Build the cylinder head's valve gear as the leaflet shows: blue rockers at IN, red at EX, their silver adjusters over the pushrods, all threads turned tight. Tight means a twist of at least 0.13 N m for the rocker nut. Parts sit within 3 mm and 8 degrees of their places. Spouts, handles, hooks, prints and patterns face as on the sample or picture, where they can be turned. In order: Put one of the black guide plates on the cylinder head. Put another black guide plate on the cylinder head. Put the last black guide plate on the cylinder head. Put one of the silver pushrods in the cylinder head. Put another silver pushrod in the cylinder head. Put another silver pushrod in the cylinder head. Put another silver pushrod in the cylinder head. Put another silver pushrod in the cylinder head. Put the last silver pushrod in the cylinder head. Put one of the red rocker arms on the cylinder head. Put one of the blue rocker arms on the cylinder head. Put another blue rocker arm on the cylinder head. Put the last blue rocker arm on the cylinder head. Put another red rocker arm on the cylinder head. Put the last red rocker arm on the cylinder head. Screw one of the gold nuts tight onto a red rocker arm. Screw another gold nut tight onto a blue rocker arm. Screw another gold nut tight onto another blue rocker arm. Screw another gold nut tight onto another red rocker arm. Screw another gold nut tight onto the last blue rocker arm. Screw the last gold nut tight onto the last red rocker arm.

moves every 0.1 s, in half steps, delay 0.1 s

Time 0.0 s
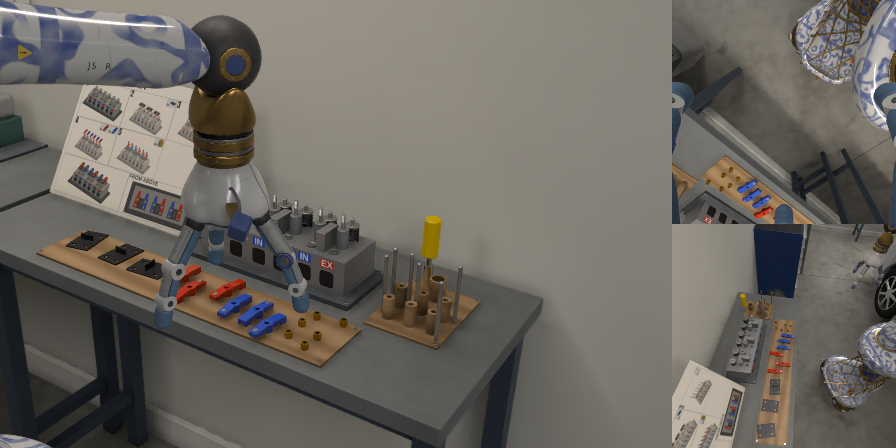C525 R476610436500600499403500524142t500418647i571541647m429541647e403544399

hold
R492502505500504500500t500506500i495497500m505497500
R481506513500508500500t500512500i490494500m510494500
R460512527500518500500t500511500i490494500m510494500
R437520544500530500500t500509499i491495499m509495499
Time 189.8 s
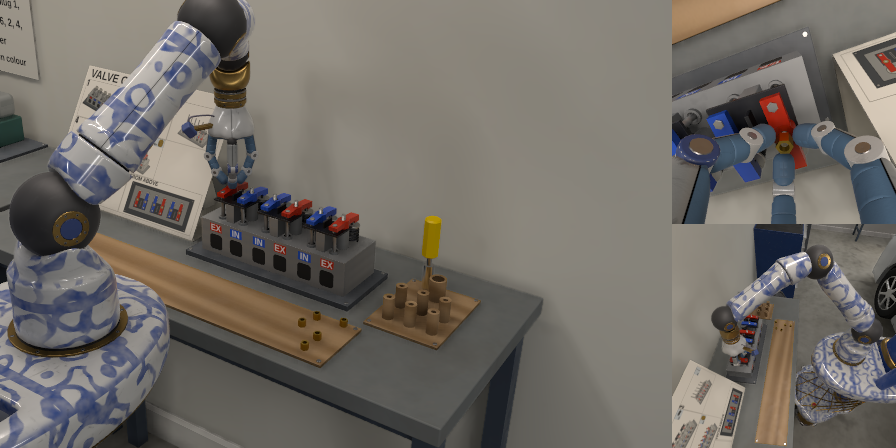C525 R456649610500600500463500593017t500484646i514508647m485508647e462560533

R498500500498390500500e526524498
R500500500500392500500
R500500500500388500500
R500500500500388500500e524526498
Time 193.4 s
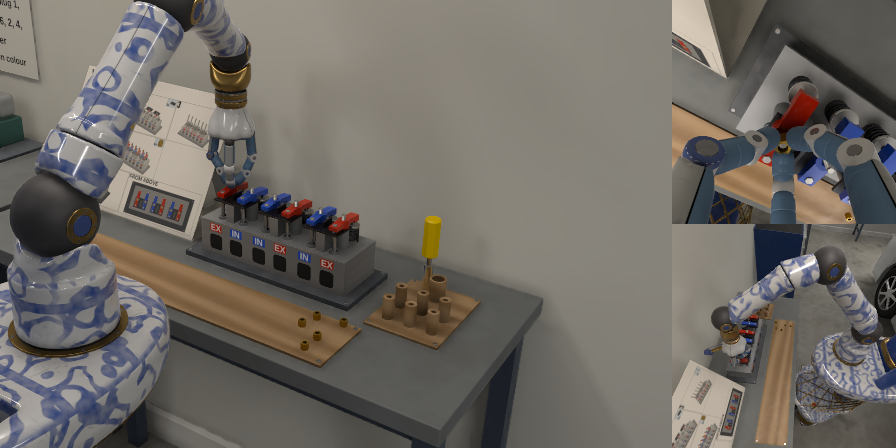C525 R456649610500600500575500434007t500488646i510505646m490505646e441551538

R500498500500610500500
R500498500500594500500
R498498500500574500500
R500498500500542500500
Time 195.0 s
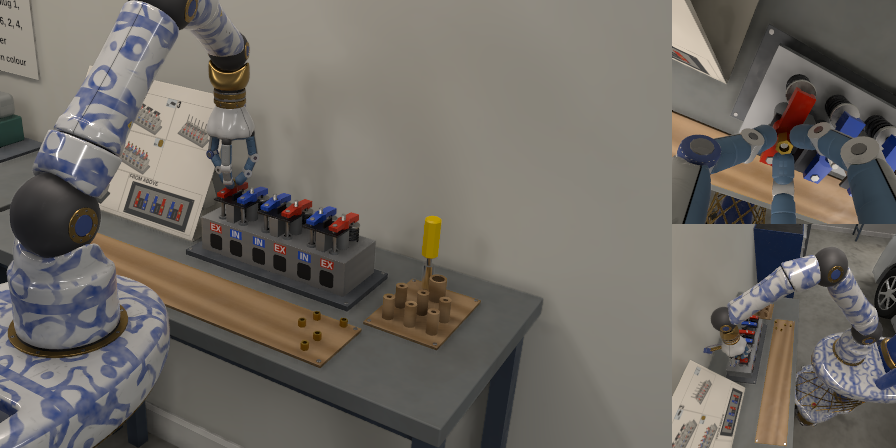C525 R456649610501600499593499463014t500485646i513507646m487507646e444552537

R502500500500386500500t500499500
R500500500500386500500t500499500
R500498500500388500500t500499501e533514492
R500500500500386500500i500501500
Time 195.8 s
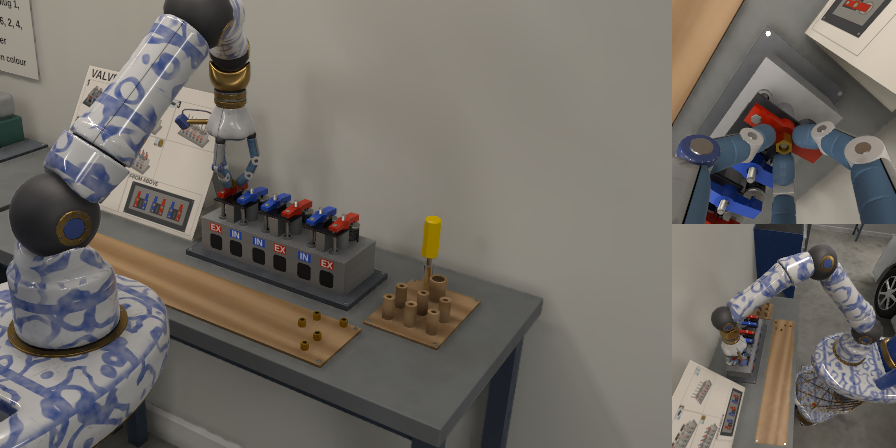C525 R456649610500600500520500598016t500484646i514508646m486508646e456557534

R500500500500384500500
R500500500500386500500
R500500500500388500500e528524496
R500500500500386500500
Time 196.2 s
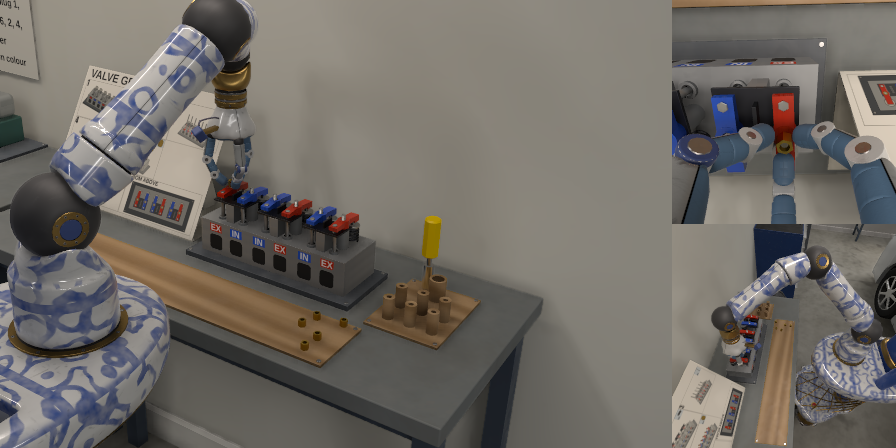C525 R455649610500600500436500577017t500483646i514509646m486508646e463562533

R500500500500386500500
R498500500500386500500e526524498
R500500500500388500500
R502500500500388500500
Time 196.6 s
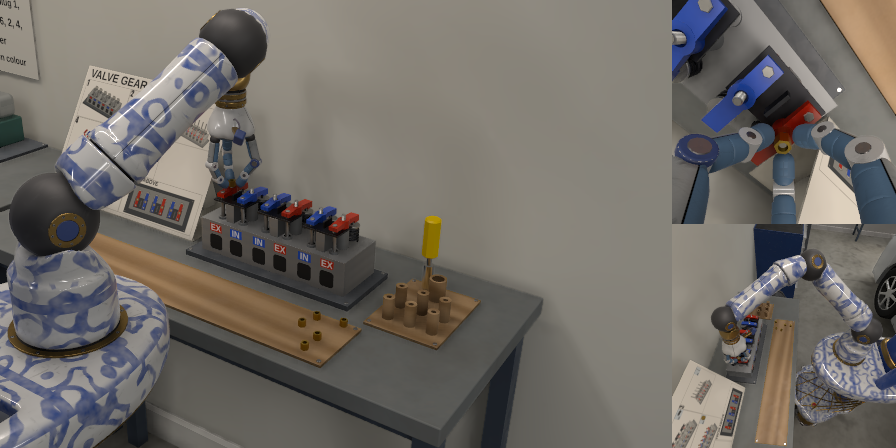C525 R455649610500600500400500500017t500483646i514509646m486508646e468567532

R500500500500404500500e520526497
R498498498500424500500
R500500498500456500500
R500500500
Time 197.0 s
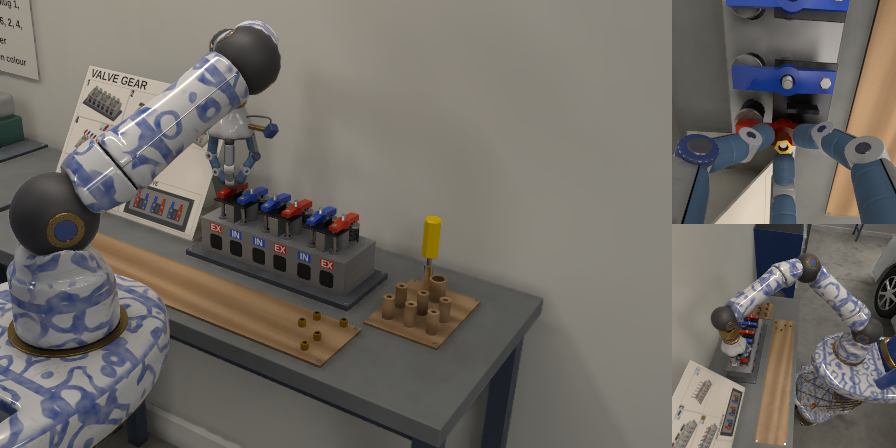C525 R455649610500600499421499439017t500483646i514509646m486508646e472571532

hold
hold
Rt500505500i496497500m504498500
R500500500500506500500
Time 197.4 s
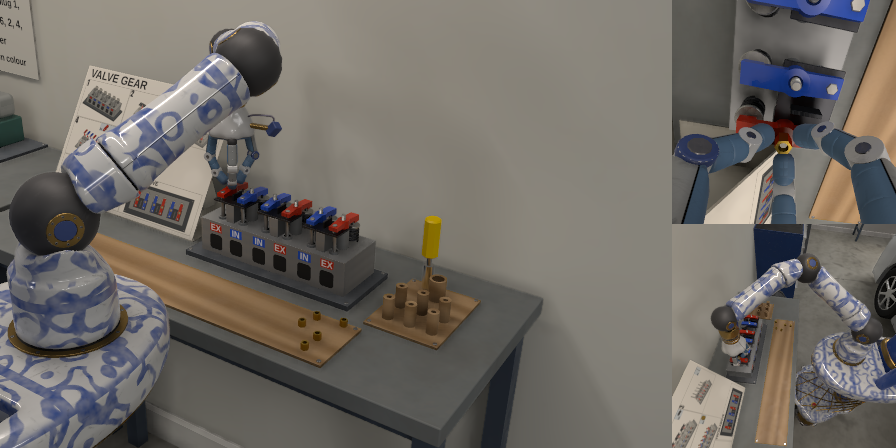C525 R455649610500600499422499437016t500484646i514508647m486508646e472571532

R500500500500534500500i496497500m504498500
R500498500500564500500t500505500i496497500m505498500
R500498500500588498500t500501499i498499499m502499499e484480501
R498500500500606500500t500505497i493497496m506495496
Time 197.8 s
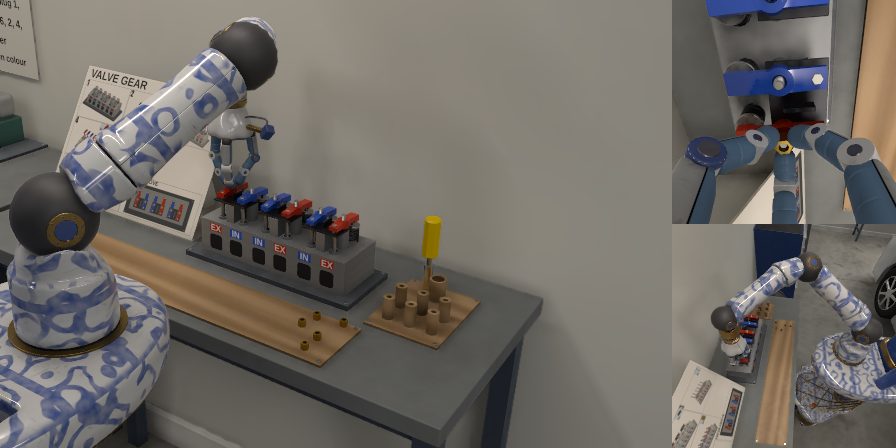C525 R456649610500600499403500476009t500487647i511506648m489507648e469568532

R500500500500614500500t500509495i488494492m511492492
R500500500500614500500t500511494i486493491m513491491e478476502
R500498500500614500500t500510495
R500498500500614500500m512492493
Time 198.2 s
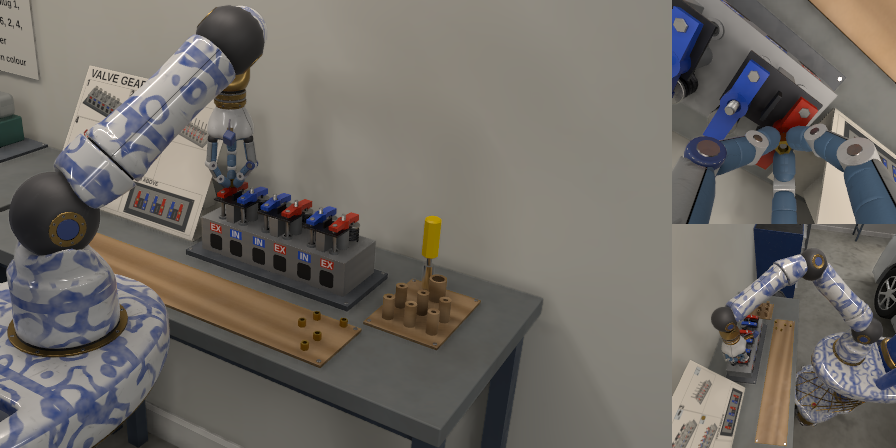C525 R455649610500600499420500560007t500488646i510505646m490506646e464563533

R500498500500616500500
R500498500500612500500e476482502
R500498498500612500500
R500498498500616500500
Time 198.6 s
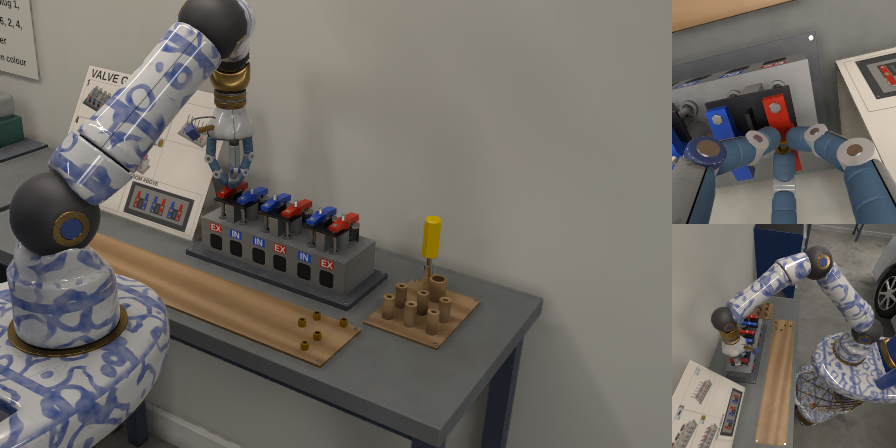C525 R456649610500600500495500600007t500488646i510505646m490506646e458558534

R500498500500614500500
R500498500500616500500e475488506
R500498498500616500500
R500498498500614500500
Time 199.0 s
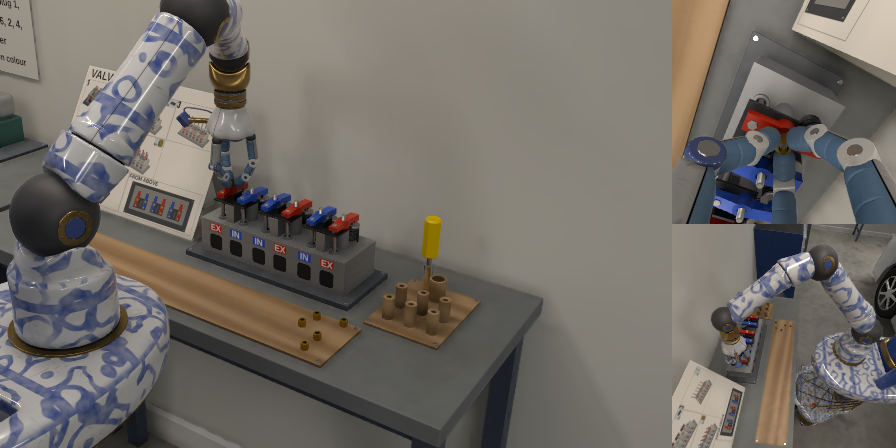C525 R456649610500600499574501567007t500488646i510505646m490506646e451555535

R500498498500614500500
R500498498500614500500
R500498498500616500500e475492506
R500498500500614500500
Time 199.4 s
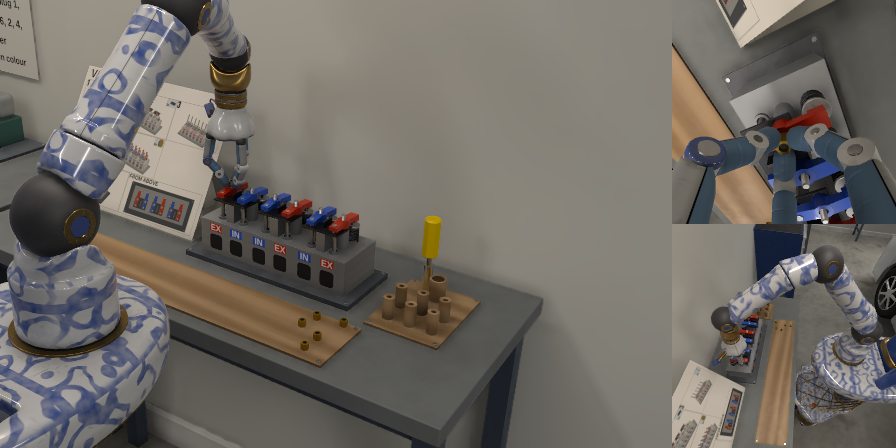C525 R456649610500600499599500485007t500488646i510505646m490506646e445552537

R500498500500612500500
R498498500500612498500
R498498500500614498500
R500498500500610500500e479496507
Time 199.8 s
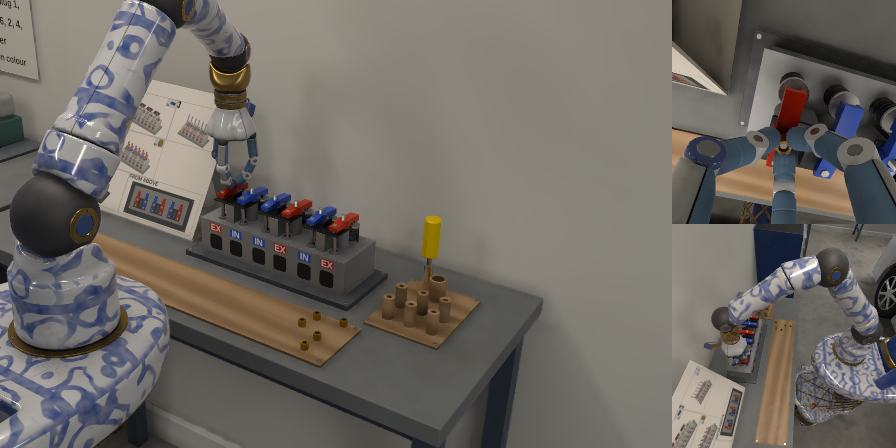C525 R456649610500600499552499415007t500488646i510505646m490506646e438551539

R500498500500598500500
R500498500500578500500
R500498500500544500500
R500498500500514500500i487494493m512491492
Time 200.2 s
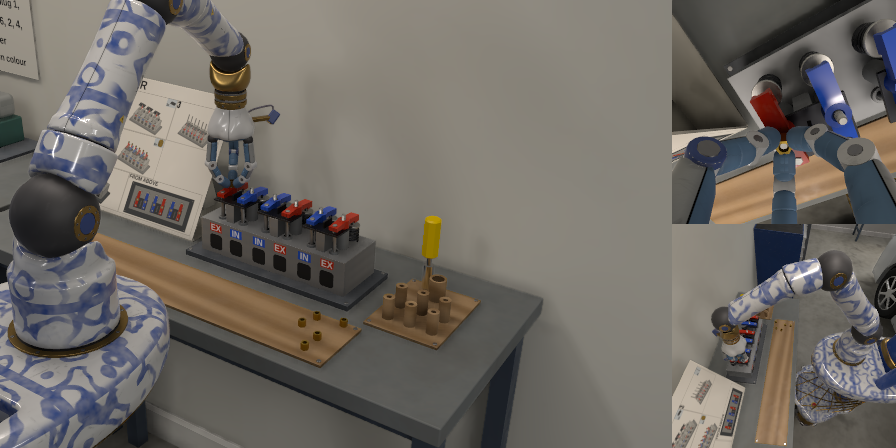C525 R456649610500600499497499400007t500488646i510505646m490506646e435550540

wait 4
R498498500
hold
hold
R500496500500498500500t500505498i493497497m506495497
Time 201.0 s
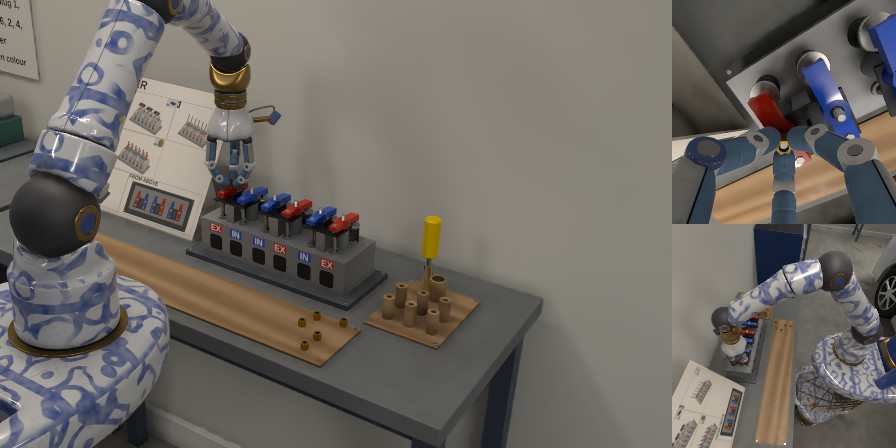C525 R456649610500600499496499400007t500488646i510506646m490506646e435550540

R500496500500490500500t500501500i499500500m501500500
R500498500500466500500t500499500i501500500m499500500
R498498500500438500500t500498499i501501499m499501499
R500500498500412500500t500498499i502500499m498501499
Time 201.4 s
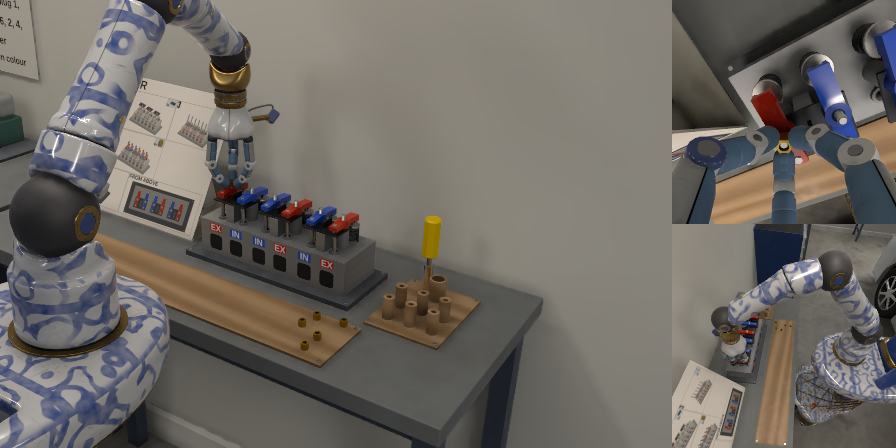C525 R456649610500600499515499401010t500487646i511507647m489506647e437550539

R500500498500396500500t500498499i502500499
R500500500500390500500t500498500
R500500500500388500500t500499500
R500500500500388500500m499501500
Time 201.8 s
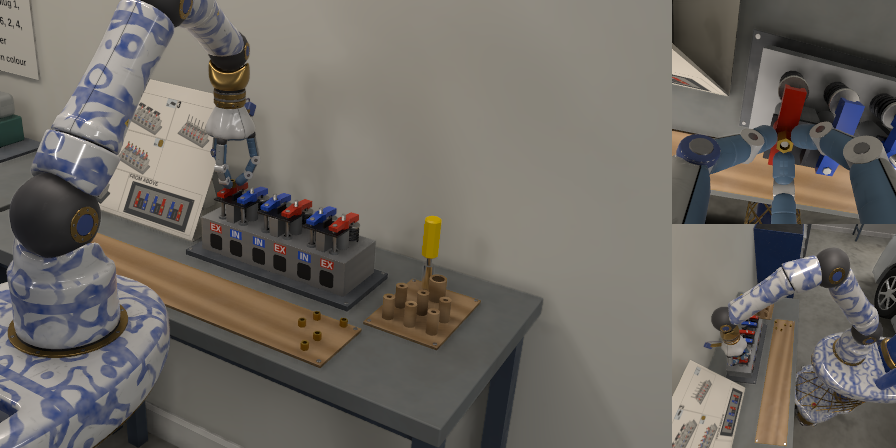C525 R456649610500600499581499442014t500484646i514507646m487507646e441551538

R500500500500388500500i501501500
R500500500500386500500t500499501e533510490
R502498498500388500500m499501501
R502500498500388502500
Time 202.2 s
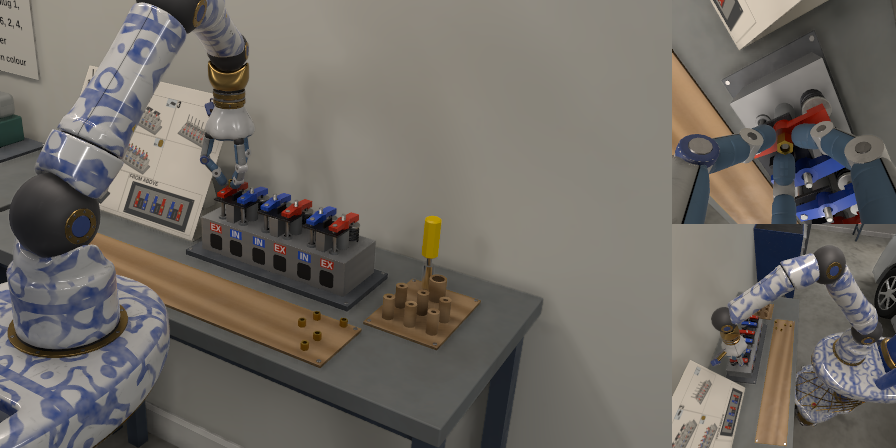C525 R456649610501600500597500524016t500484646i514508646m486508646e447553536

R500500500500388500500
R500500500500388500500i500500501
R500500500498388500500e532516494
R500500500500386500500
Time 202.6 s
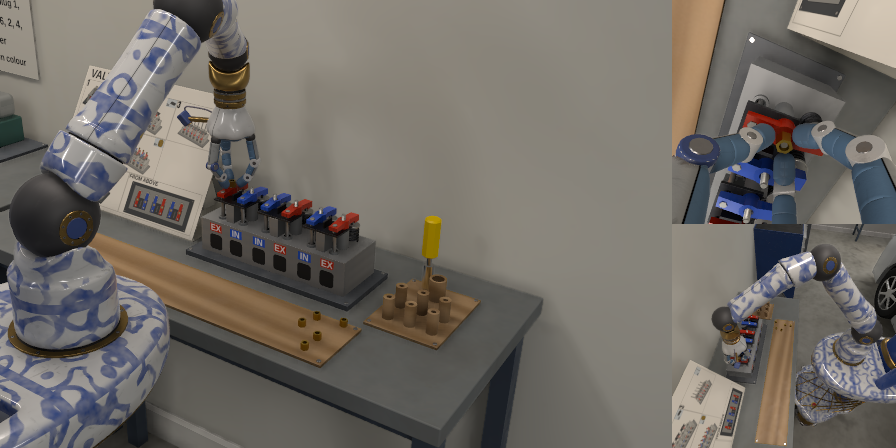C525 R456649610500600500545500589018t500483647i515508647m485509647e453555535

R500500500500388500500
R500498500500388500500
R500500500500388500500e530522496
R500500500500386500500
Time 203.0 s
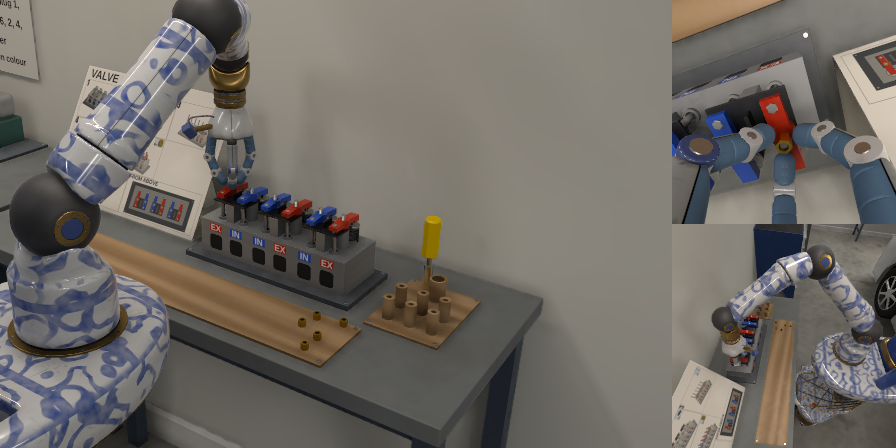C525 R455649610500600500461500592018t500483647i515508647m485509647e460559533

R500500500500388500500
R498500500500388500500e528526498
R500500500500388500500
R500500500500386500500
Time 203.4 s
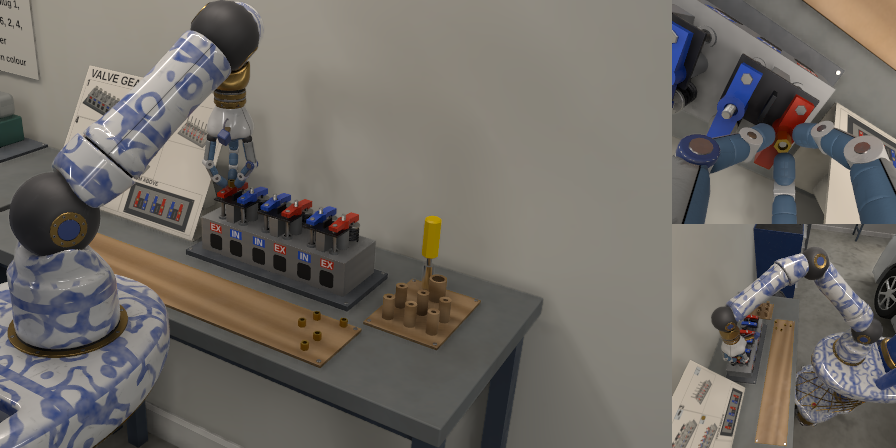C525 R455649610500600500405500530018t500483647i515508647m485509647e466564533

R500500500500390500500
R500500500500406500500e520524499
R500500500500424500500
R500500498500458500500
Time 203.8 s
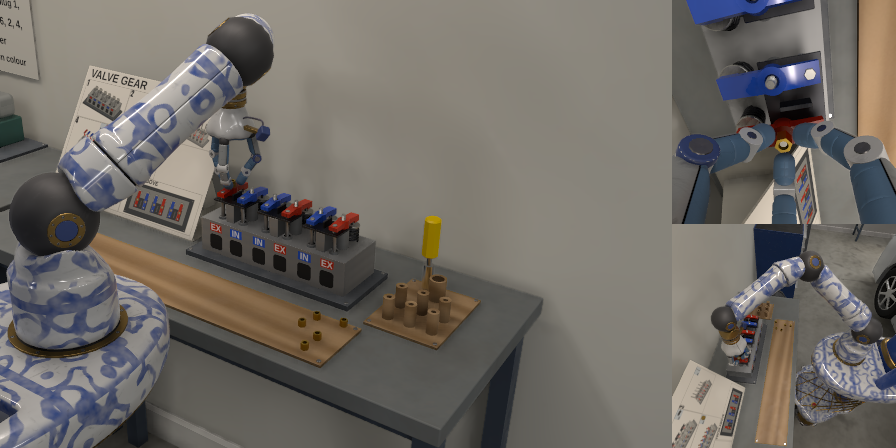C525 R455649610500600500411499455018t500483647i515508647m485509647e470569532

R498498500500486500500
hold
R500500500
hold
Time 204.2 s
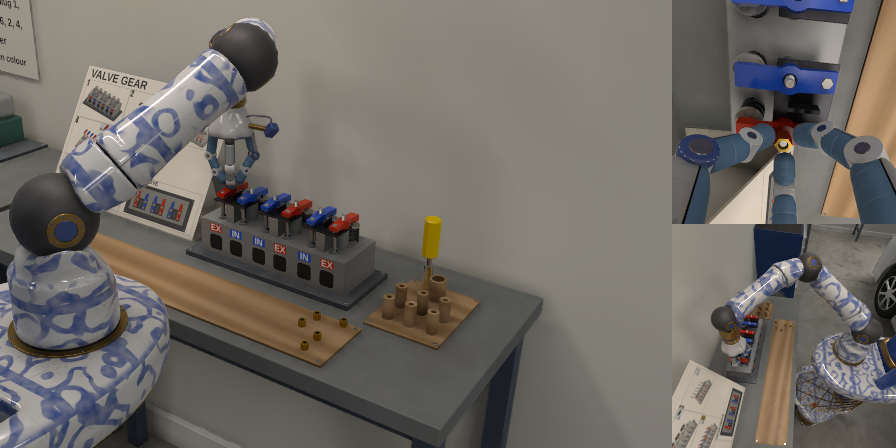C525 R455649610500600499417499444018t500483647i515508647m485509647e470569532

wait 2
R500502498
hold
R500500500
hold
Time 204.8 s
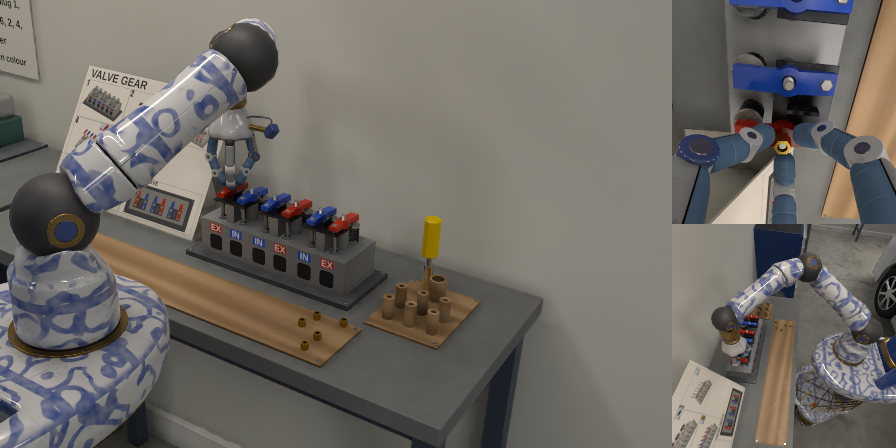C525 R455649610500600499417499445018t500483647i515508647m485509647e470570532

hold
Rt500505500i495497500m505497500
R500500500500506500500
R500500500500532500500t500505500i495497499m505497499
R500498500500560500500t500500499i494497499m506496499
R500498500500584498500t500503498i495498497m504497497e486482501
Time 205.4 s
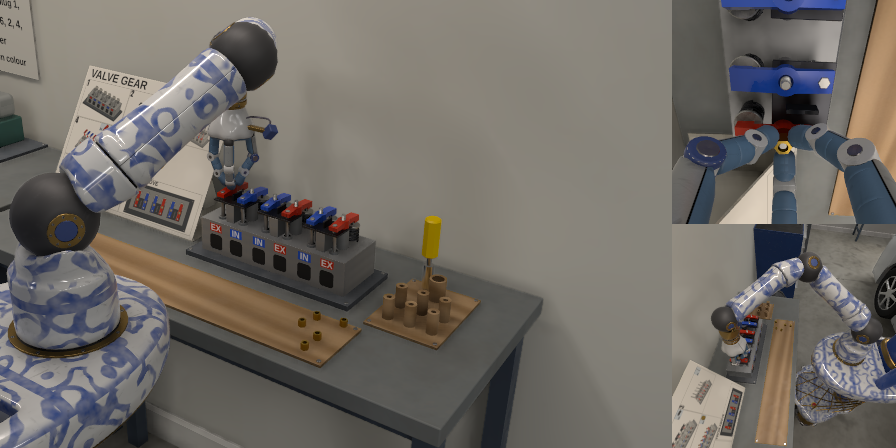C525 R455649610500600500408499460009t500487647i511506647m489507647e469568532

R500500500500600498500t500509496i489495494m510493494
R500500500500606500500t500514494i484492490m515490490
R500498498500606500500t500514493i483491489m516489489
R500498500500608500500e478480502
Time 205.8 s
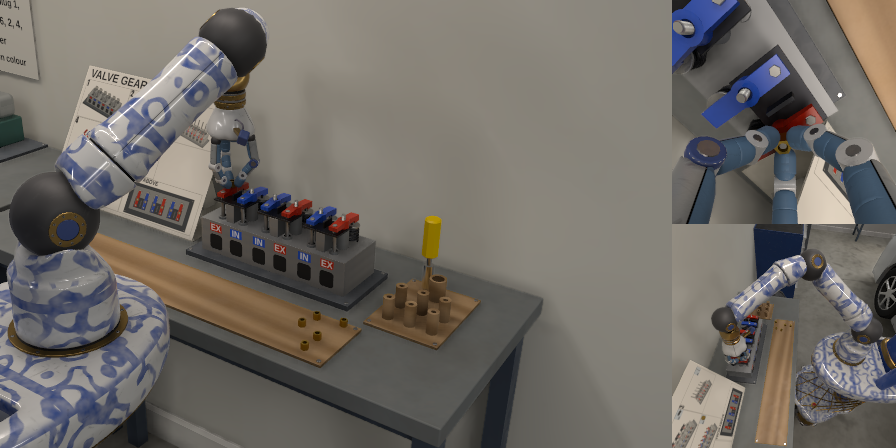C525 R455649610500600500406500534007t500488646i510505647m490506647e464562533

R500498500500606500500
R500498498500608500500
R500498498500608500500
R500498498500608500500e478484504
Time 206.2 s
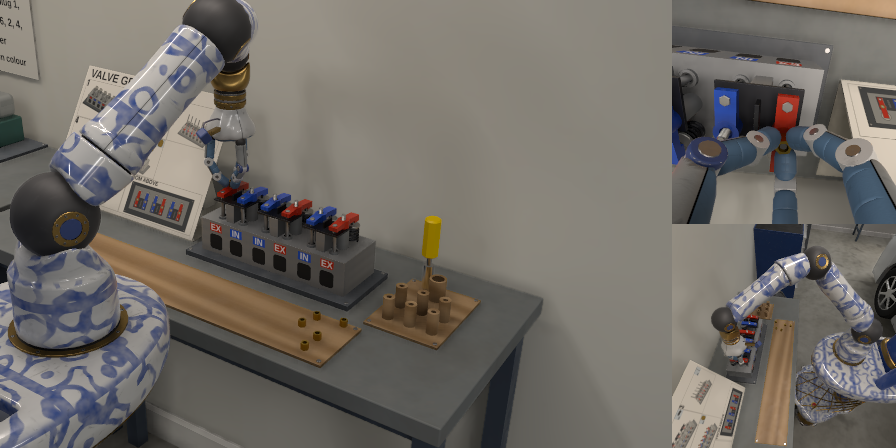C525 R456649610500600499461501592006t500488646i510505646m491507647e458558534

R500498498500608500500
R500498498500606500500
R500498500500606500500
R500498498500608500500
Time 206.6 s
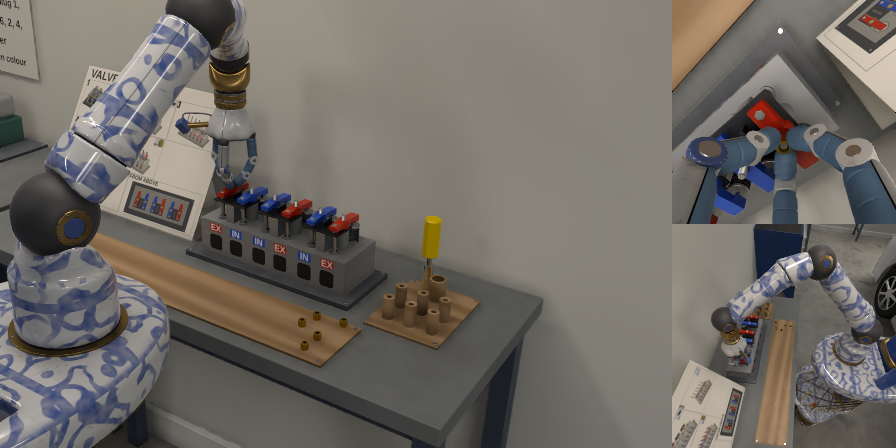C525 R456649610500600499542501591006t500488646i510505647m491507646e452555535

R500498498500606500500e476490504
R500498498500596500500t500512494m514488490
R498498498500582500500
R498498500500568500500
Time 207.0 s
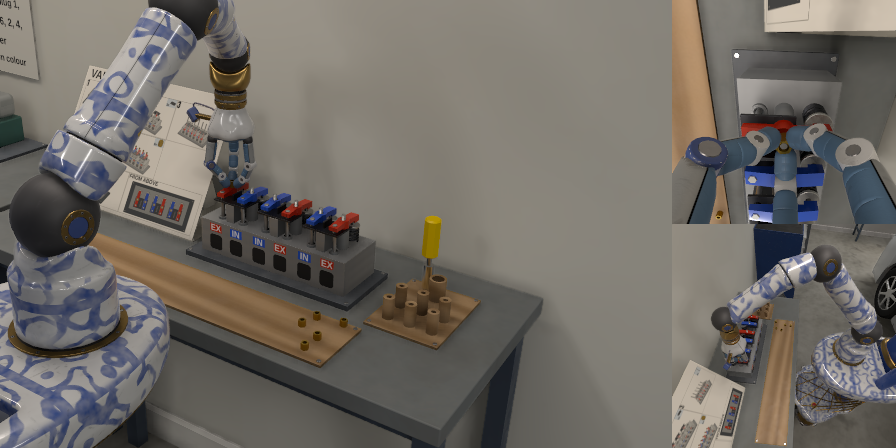C525 R456650610500600499593500536006t500488646i510505647m491507646e447553536

R498498500500558500500
R500498498500548500500
R498498498500542500500
R498498500500536500500i482493489m514488490
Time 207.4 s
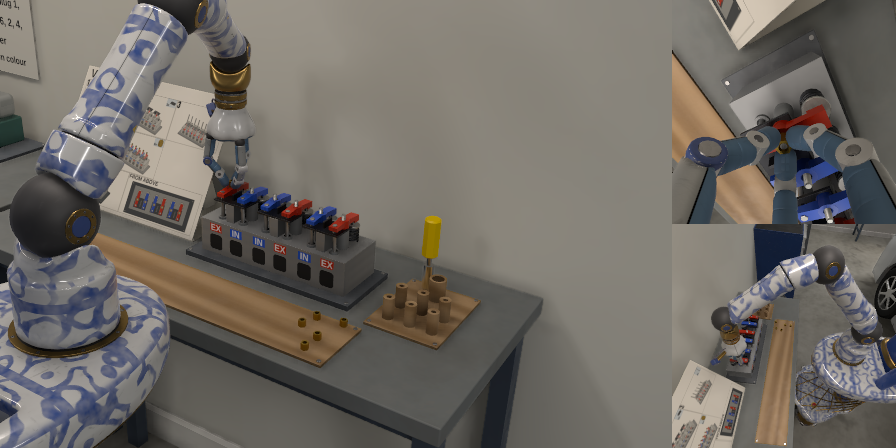C525 R456650610500600499600500494007t500488646i510504647m491507646e444552537

R498498500500532500500
R498498500500528500500e498498500
R500498500500524500500
R500498500500520500500m513486490
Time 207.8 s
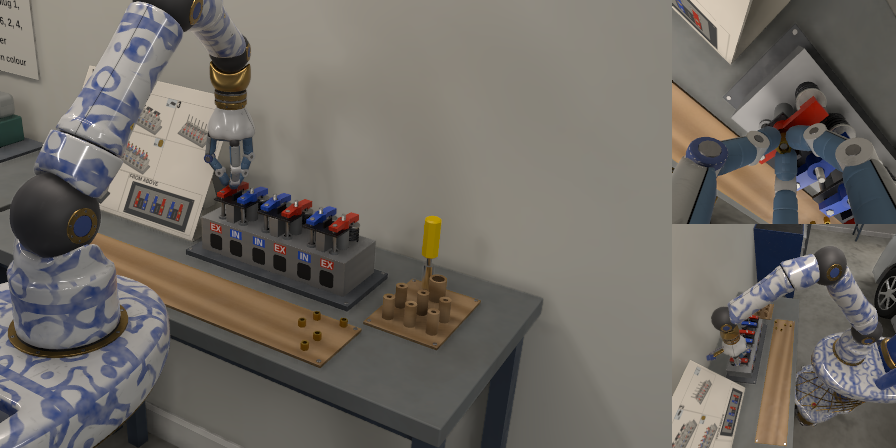C525 R456650610500600499596500470007t500488646i510505647m491507646e443552538

R498498500500518500500
R498498500500516500500
R498498500500514500500
hold
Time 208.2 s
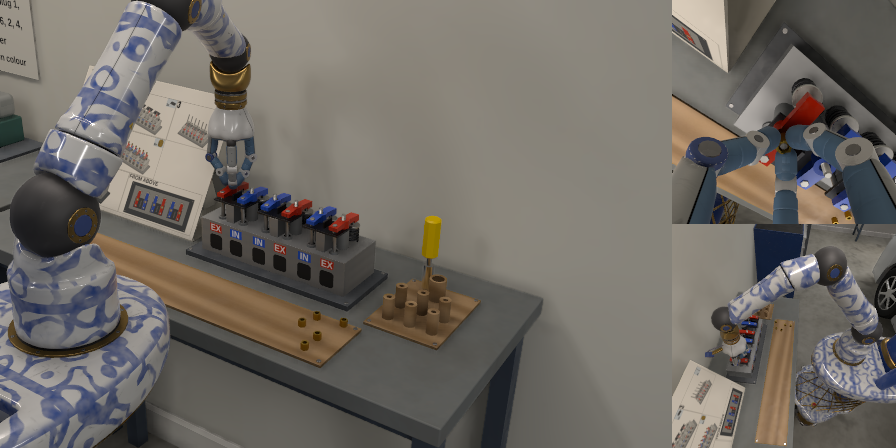C525 R456650610500600499591500458007t500488646i510504647m491507646e442551538

Ri481494489m513485490
hold
hold
R500498500500506500500t501520487i472489480m522480481
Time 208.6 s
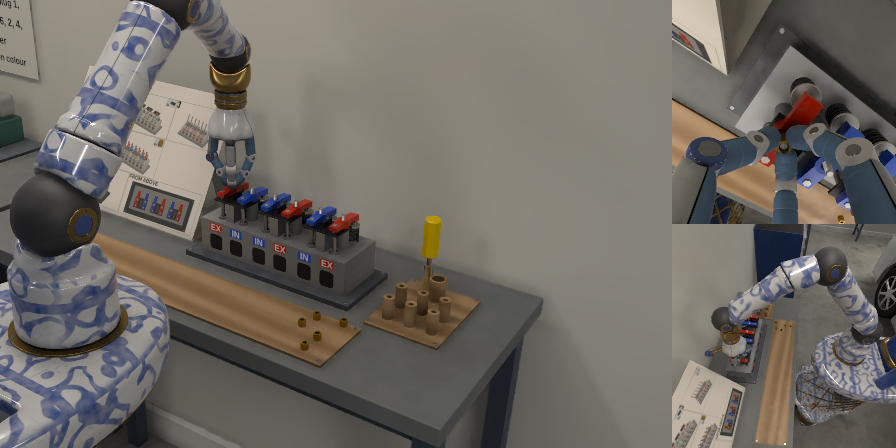C525 R456650610500600499590500456007t500488646i510505647m491507646e442551538

R500498500500514500500t501529479i463483466m532475467
R500498500500516500500t501530478i462483465m532475466
R500498500500514500500t501529479
R500498500500512500500t501529479
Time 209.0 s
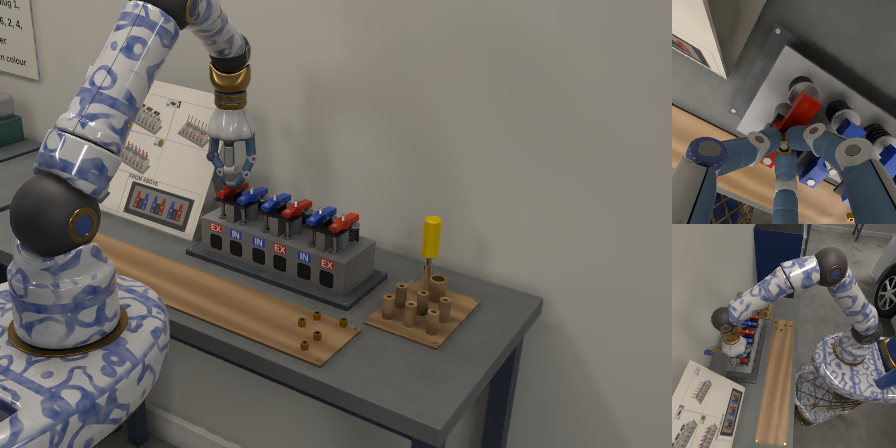C525 R456650610500600499586500448005t500489646i510504646m492507646e441551538

R500498500500512500500t501529479
R500498500500514500500
R500498500500514500500
R500498500500512500500
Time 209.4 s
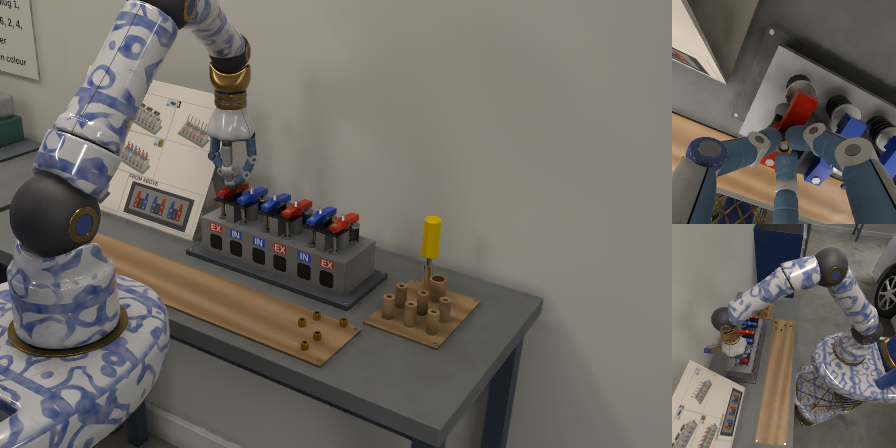C525 R456650610500600499580500441005t500489646i510504646m492507646e440551539

R500498500500512500500m531473467
R500498500500512500500
R500498500500512500500
R500498500500512500500
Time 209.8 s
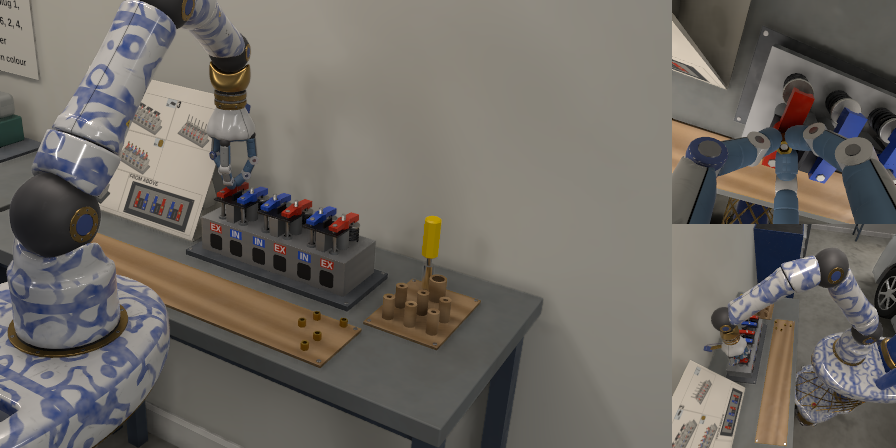C525 R456650610500600499575499434005t500489646i510504646m492507646e440551539

R500498500500510500500t501529479i461485465
R500498500500510500500
R500498500500510500500
R500498500500510500500
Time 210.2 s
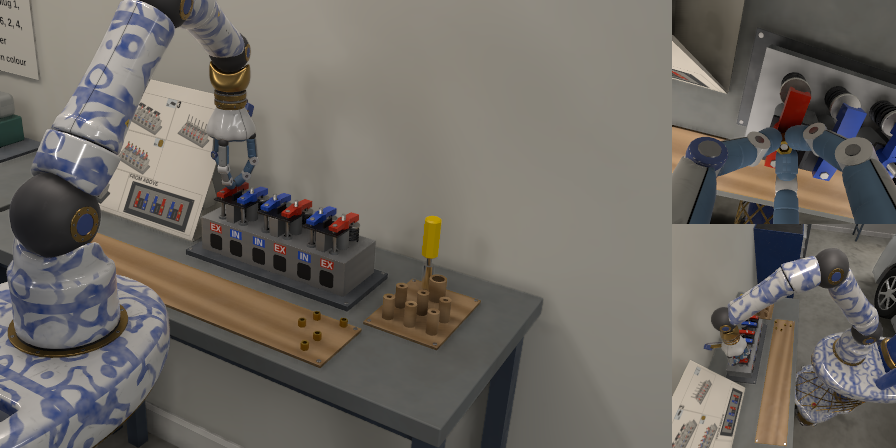C525 R456650610500600499570499428005t500489646i510504646m492507646e439551539

R500498500500510500500t501529479m530472466
R500498500500510500500
R500498500500510500500
R500498500500510500500
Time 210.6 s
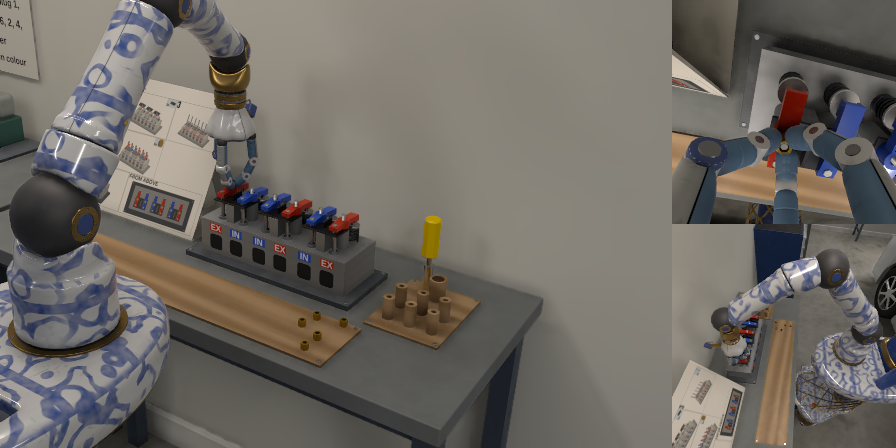C525 R456650610500600499565499424005t500489646i510504646m492507646e439551539

R500498500500508500500
Rt501529479i461486465m530471466
Rt501529479
Rt501529479
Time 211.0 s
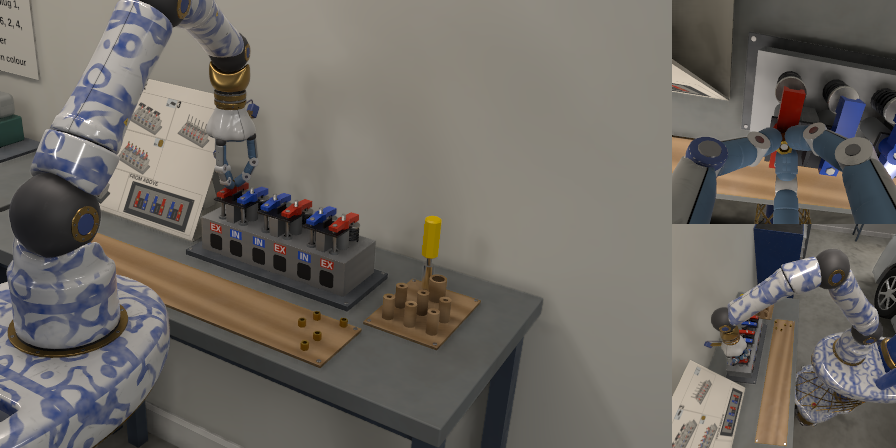C525 R456650610500600499562499421005t500489646i510504646m492507646e438551539

Rt501529479i460486465
Rt501529479
Rt501529479
R500496500t501529479
Rt501529479
R500496500502502500500t501529479i460486465m529470466
Rt502529479
R500496500500502500500t502529479
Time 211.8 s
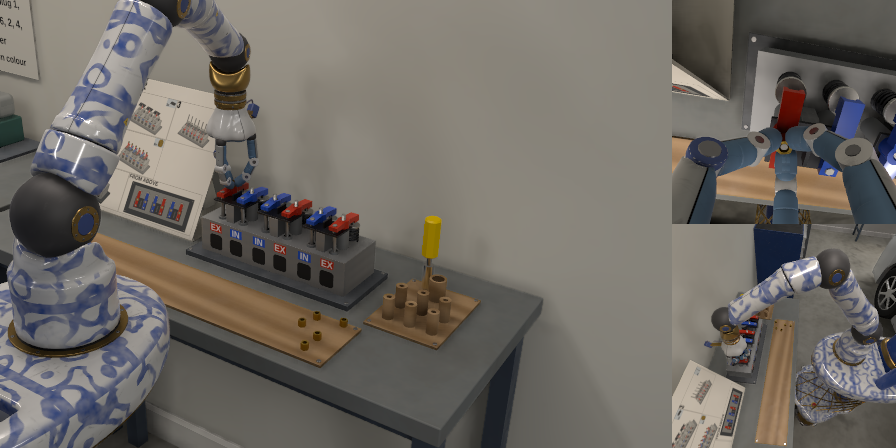C525 R456650610500600500562500421005t500489646i510505646m491507646e438551539

Rt502529479i460486465
R498496500500504500500t502529479
R498496500500510500500t502529479
R498496500500512500500t502529479
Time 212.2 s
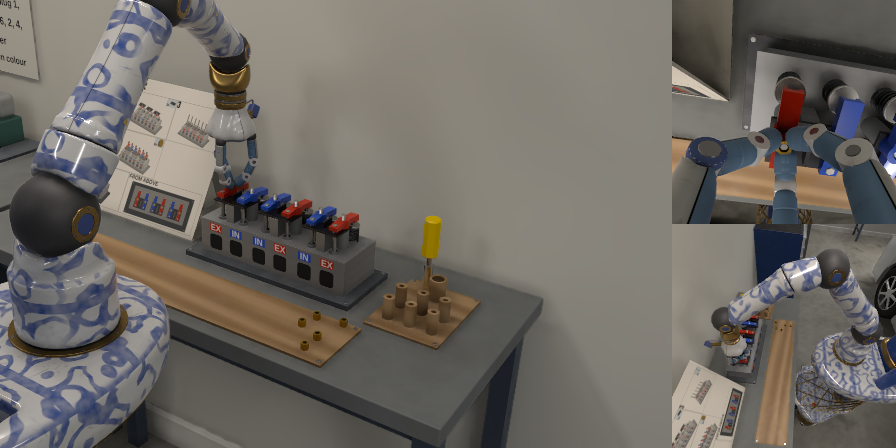C525 R456650610500600499559499419005t500489646i510505646m491506646e438551539

R498496500500512500500t502529479
R500496500500514500500t502529479
R500496500500512500500t502529479
R498496500500512500500t502529479i460487465
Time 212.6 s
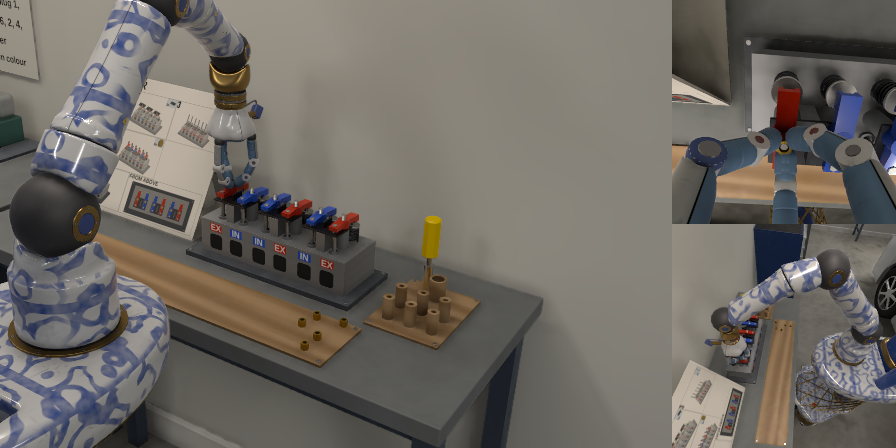C525 R456650610500600499552499415005t500489646i510505646m491507646e438551539

R498496500500512500500t502529479
R500496500502510500500t502529479
R498496500502510500500t502529479
R498496500500510500500t502529479m529470466
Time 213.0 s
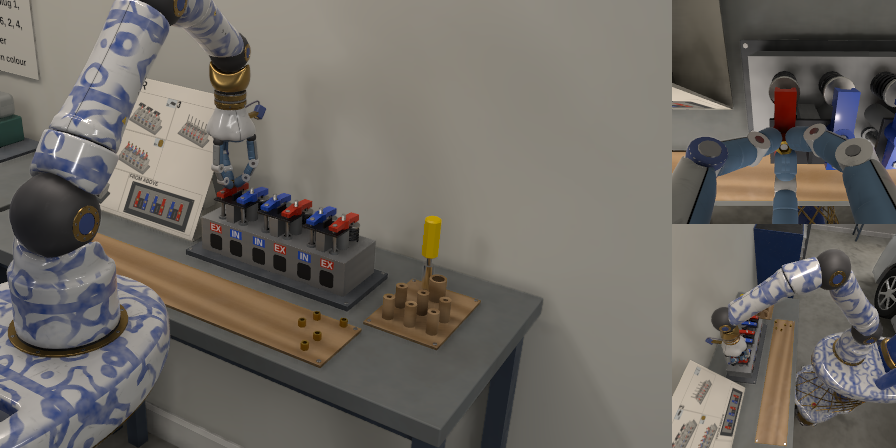C525 R456650610500600500546500411005t500489646i510505646m491507646e437550539

R498496500500508500500t502529479
R498496500500506500500t502529479
Rt502529479
Rt502529479
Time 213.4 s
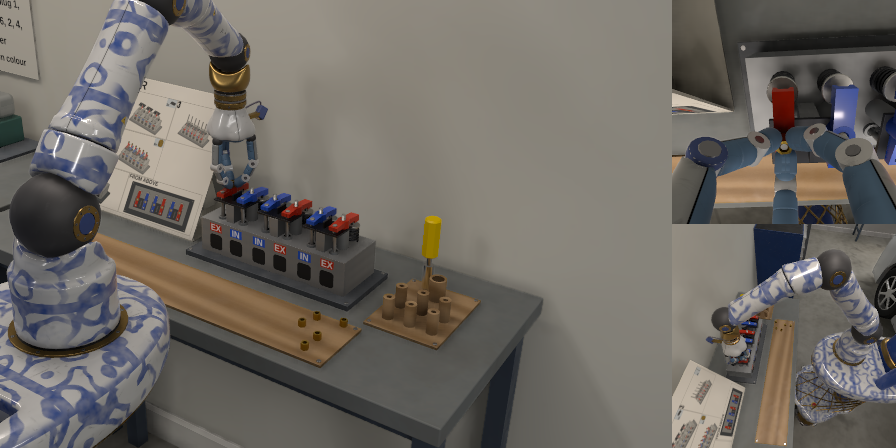C525 R456650610500600499543499410005t500489646i510505646m491507646e437550540

Rt502529479m529469466
Rt502529479
Rt502529479
Rt502529480
Rt502529480
Rt502529479
Rt502529479i459488465
Rt502529480
Rt501516491i477491485m518482485
Rt500499500i500499500m501500500
Ri501500500m499500500
Rt500499500i500501500m498500500
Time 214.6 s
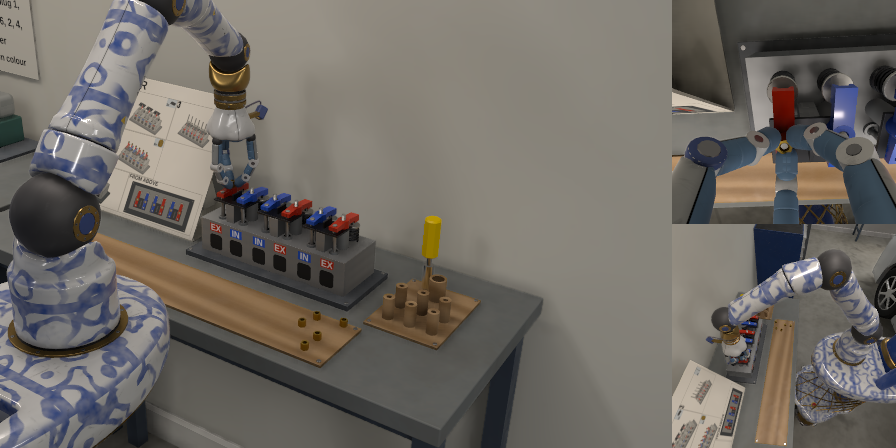C525 R456649610500600499543499410009t500487646i512505647m491509647e437550539

R500498500t500499499i500501499m498499499
Rt500498499i501501499m498500499
Rt500492500i506505499m492502499
Ri507506499m492503500
Rt500495501i504504500m494502500
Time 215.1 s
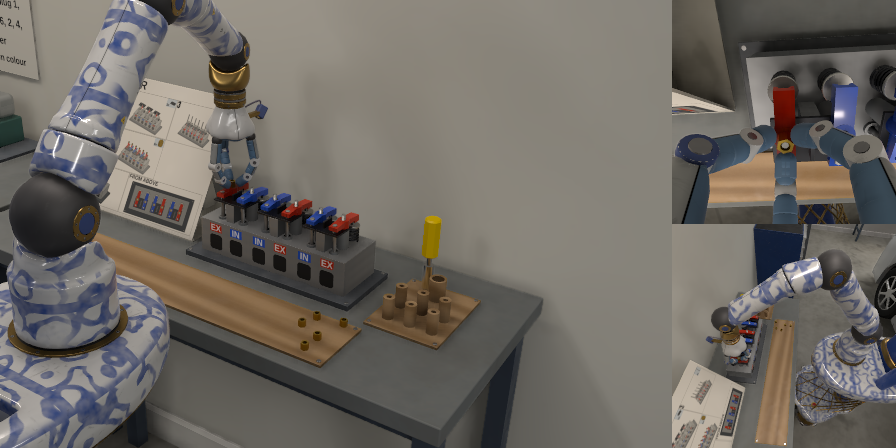C525 R456649610500600500542499409022t500481646i517509646m484510646e437550539

Rm498501501
hold
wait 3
R500482500t500502500i498499500m503498500e507496492
R502466496500494500500t500504500i496498500m504497500
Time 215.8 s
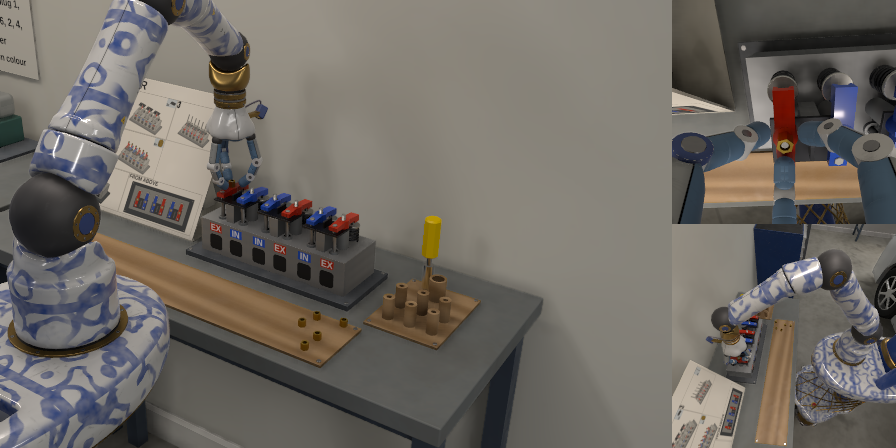C525 R456648610500600499542499409025t500480646i518511646m482511647e437550539

R516464477500468500500t500501500i499499500m502499499
R527472458500440500500t500508497i490494496m510494495
R540486441500414500500t500501500i499499500m501499500
R547500431500396500500t500505498i494497497m506496497
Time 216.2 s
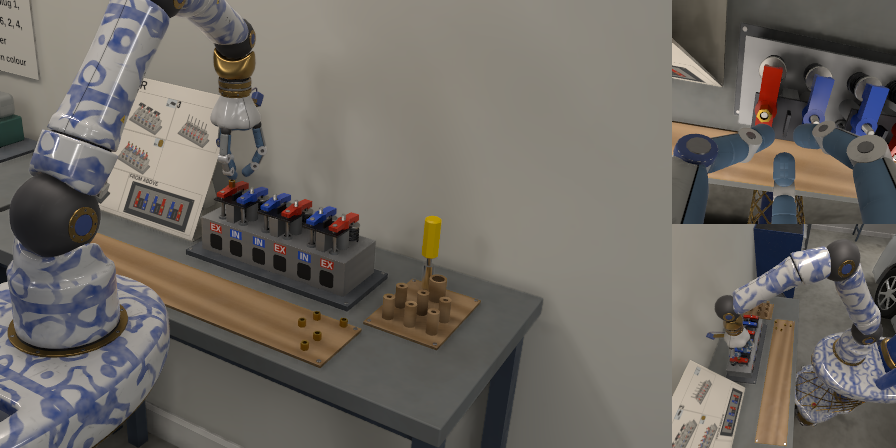C525 R461642601500600500576500435011t500486645i512507645m489506644e440545530

R549510427498390500500t500509496i489493494m512493494
R549516425498388500500t500498501i502501501m497502501
R549520425498386500500e538492449
R549524425498388500500i507505504m492505504
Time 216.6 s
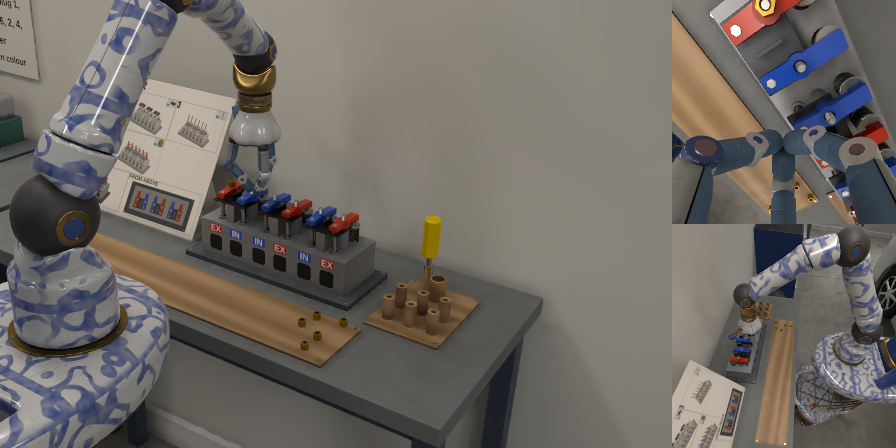C525 R472645585500600500599500515010t500486645i511506645m490506645e447542519

R549528427500388502500
R549530427500388500500
R549534427498390500500
R549538427498388500500e546514451
